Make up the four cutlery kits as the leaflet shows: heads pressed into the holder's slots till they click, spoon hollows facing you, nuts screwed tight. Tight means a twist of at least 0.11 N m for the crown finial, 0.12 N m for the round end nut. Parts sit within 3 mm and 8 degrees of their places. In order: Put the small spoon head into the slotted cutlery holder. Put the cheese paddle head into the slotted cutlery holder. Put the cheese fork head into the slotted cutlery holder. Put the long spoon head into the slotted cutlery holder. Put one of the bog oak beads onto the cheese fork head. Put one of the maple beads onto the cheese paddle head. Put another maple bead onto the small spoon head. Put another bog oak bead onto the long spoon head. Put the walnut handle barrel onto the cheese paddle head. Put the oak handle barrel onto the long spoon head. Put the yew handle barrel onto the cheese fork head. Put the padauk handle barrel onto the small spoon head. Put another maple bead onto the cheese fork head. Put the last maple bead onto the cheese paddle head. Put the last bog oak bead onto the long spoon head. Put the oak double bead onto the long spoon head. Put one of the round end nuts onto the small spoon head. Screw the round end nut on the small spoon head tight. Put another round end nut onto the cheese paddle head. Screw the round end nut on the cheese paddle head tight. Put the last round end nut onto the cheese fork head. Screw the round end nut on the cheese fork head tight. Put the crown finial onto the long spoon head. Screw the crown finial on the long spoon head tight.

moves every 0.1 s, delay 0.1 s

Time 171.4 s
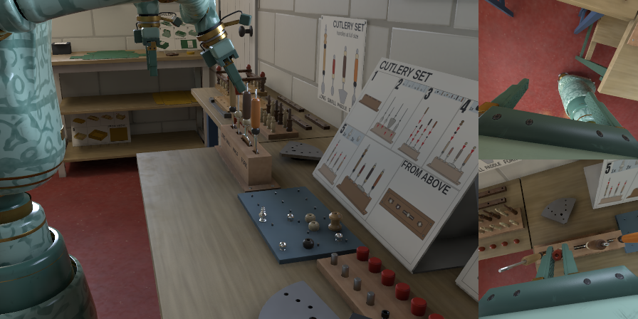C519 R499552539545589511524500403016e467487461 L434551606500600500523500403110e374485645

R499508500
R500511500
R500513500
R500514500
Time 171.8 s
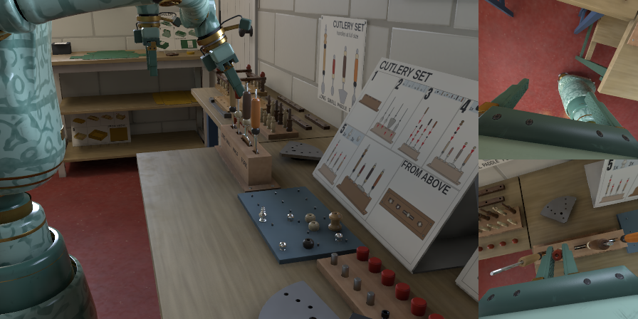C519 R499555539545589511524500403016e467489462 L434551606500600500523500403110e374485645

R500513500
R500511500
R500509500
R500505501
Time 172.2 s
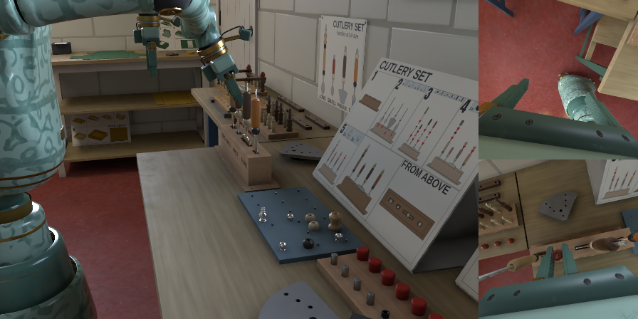C519 R499561539545589511524500403016e468493462 L434551606500600500523500403110e374485645

hold
hold
R500500500500500500512
hold
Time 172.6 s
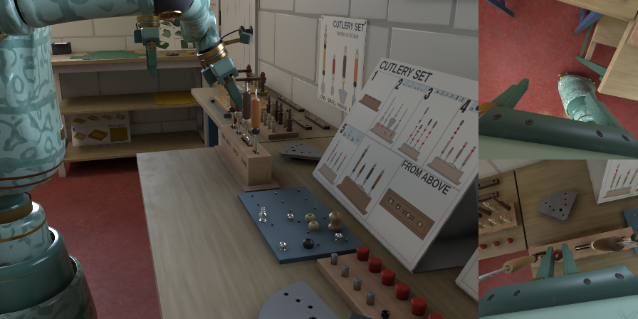C519 R499562539545589511524500403016e468494462 L434551606500600500523500403110e374485645

hold
hold
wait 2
R499499500
R494499499
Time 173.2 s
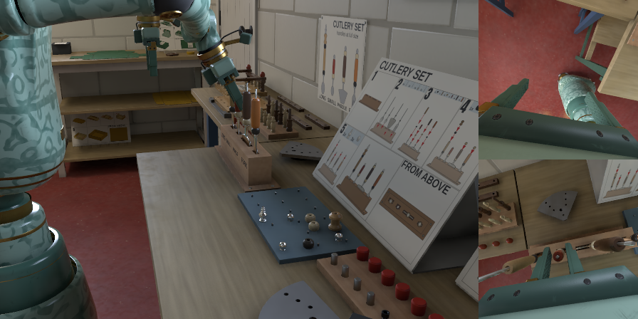C519 R499562539545589511524500403028e468494463 L434551606500600500523500403110e374485645

R490500497
R488500496
R487500495
R485501490500502500500
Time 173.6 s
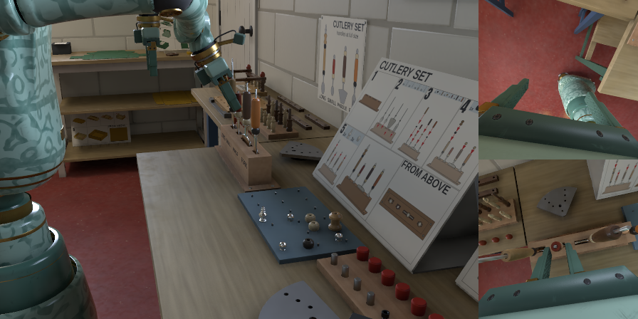C519 R495562538545589511524500403028e468493461 L434551606500600500523500403110e374485645

R484502482500505500500
R484505470500509500500
R485507459500513500500
R487509452500516500500
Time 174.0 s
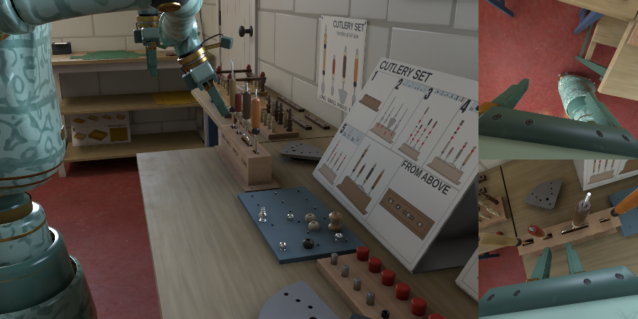C519 R488564527546588507514500401028e468491456 L434551606500600500523500403110e374485645

R490511448499517501500
R496511446499518501500
R502511446500519500500
R508511448500519500500
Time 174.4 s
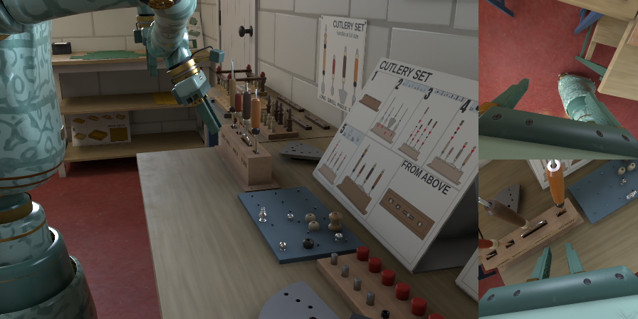C519 R485569505546589495488501401028e468489443 L434551606500600500523500403110e373485645

R514511449499519500500
R518511450499519500500
R520510451500519500500
R523510453500518500500
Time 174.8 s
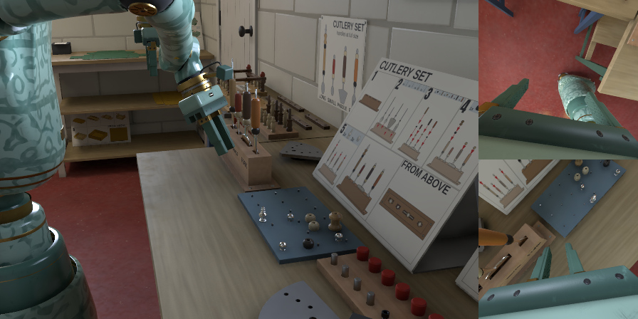C519 R493574482543589482460501408028e465491429 L434551606500600500523500403110e373485645

R527510455500518500500
R532509458500517500500
R535509462500516500500
R538508465500515500500
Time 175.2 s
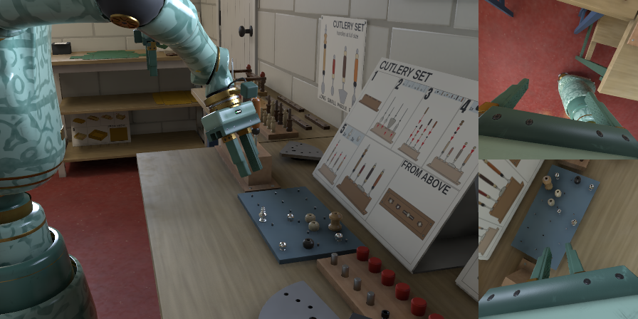C519 R506578463536589472437501422028e461495419 L434551606500600500523500403110e373485645

R539507469500514500500
R538507472500513499500
R535507475500511499500
R528507480500509499500
